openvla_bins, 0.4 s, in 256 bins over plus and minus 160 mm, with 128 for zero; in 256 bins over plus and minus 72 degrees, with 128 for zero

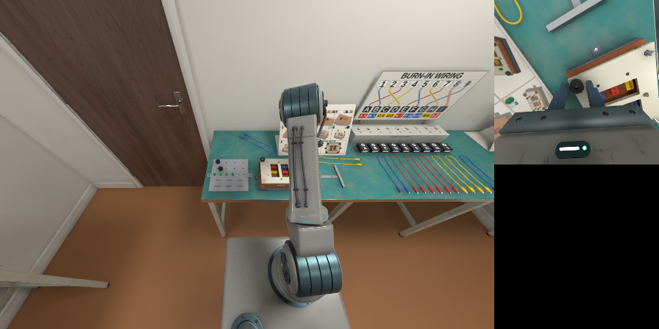R 265 -35 908, 0 63 77, -35 73 -59, 36. Base. Camera 1572, 0 -63 -78

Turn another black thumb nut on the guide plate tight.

128 128 128 128 75 63 83 128 128 128
